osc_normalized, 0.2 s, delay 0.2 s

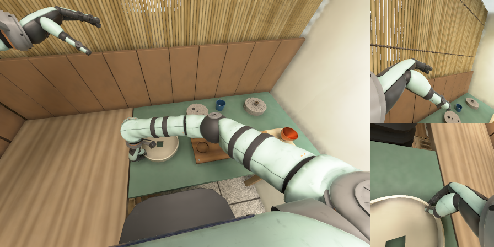R 372 130 17, 25 -33 -91, -52 74 -42, 0, tips 13 33 104, 15 44 104, 5 37 59. L 498 150 475, -1 -89 -46, -94 16 -30, 81, tips 13 10 103, 18 -89 104, 3 -89 105. Base. Camera 100 -11 611, 58 -11 -81, -17 -98 1

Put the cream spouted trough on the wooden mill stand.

[0.000, 0.001, 0.099, 0.000, 0.000, 0.000, 1.00, 0.000, 0.000, 0.000, 0.000, 0.000, 0.000, 0.000, 0.000, 0.000, 0.000, 0.000, 0.000, 0.000, 0.000, 0.000, -1.00, 0.000, 0.000, 0.000, 0.000, 0.000, 0.000, 0.000, 0.000, 0.000, 0.000, 0.000, 0.000]
